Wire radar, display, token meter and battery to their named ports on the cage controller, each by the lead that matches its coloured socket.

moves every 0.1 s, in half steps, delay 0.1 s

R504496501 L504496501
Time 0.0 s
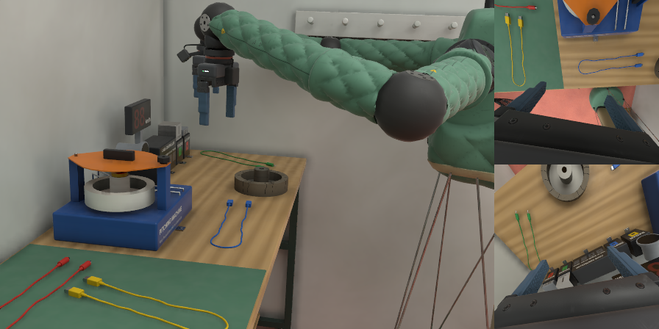C515 R468570726500600500455500410110e579535787 L487562575500600500544500590110e575535488

B500501501
B500504502
B500508504
R502498498 B500513506
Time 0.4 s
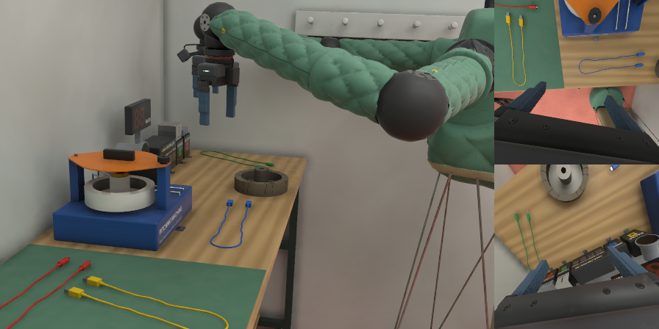C515 R468570725500600500456500410110e578535786 L487562574500600500544500590110e575535487

B500517509
B499521511
B499525513
B499529515
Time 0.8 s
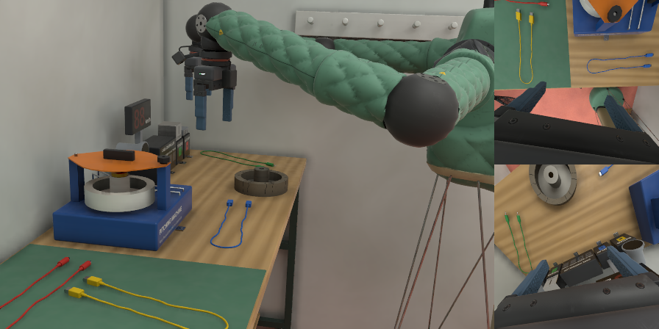C515 R461570709500600500459500409110e569535773 L486562559500600500541500591110e577535475

B500532516
B499535518
B499539520
B499541521
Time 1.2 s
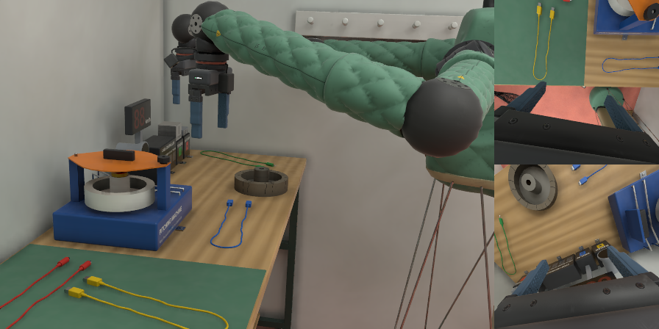C515 R453570685500600500463500407110e558535754 L485562536500600500536500593110e581535457

B499544523
B499545524
B499547525
B498548524
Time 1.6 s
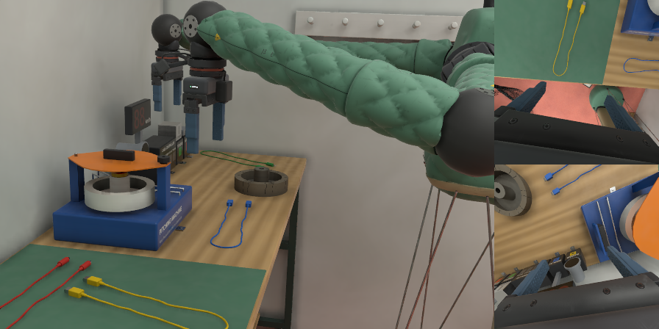C515 R443570651500600500470500405110e543535728 L486562505500600500529500596110e587535433

B498549525
B498549526
B499550526
B499551526
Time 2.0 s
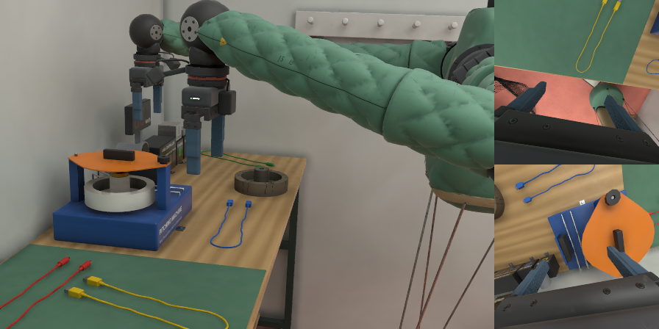C515 R437570619500600500476500403110e533535707 L489562476500600500523500597110e593535414

B499549525
B498548525
B498546524
B499544523
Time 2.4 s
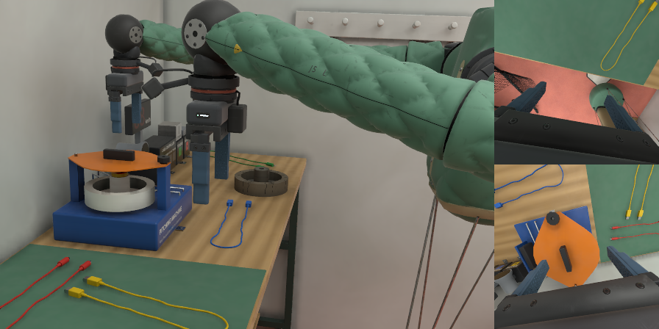C515 R431570578500600500484501401110e519535669 L495562439500600500515500599110e605535383

B499543522
B499539520
B499537520
B499534518
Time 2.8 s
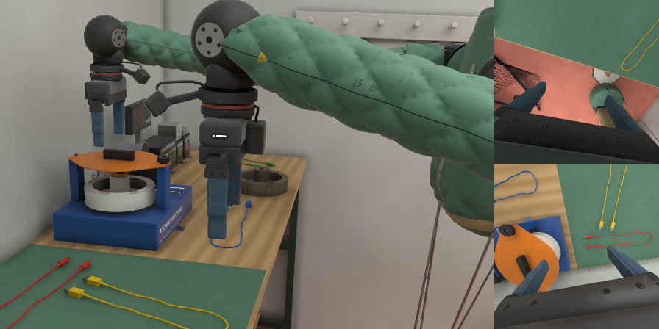C515 R429570550500600500490500401110e513535649 L500562415500600500510500600110e612535367

B499531516
B499528515
B499525513
B500520510
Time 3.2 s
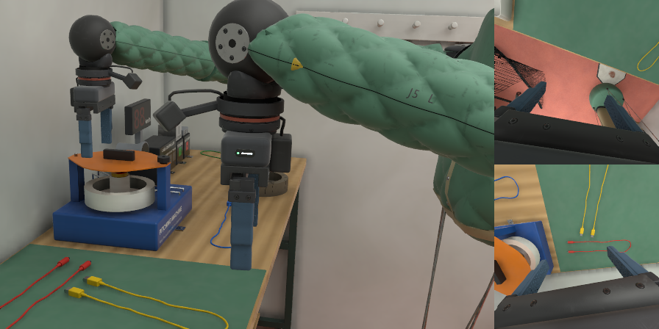C515 R429570525500600500495500400110e507535625 L507562394500600500505500600110e622535349

B500516508
B500511506
B500507503
hold
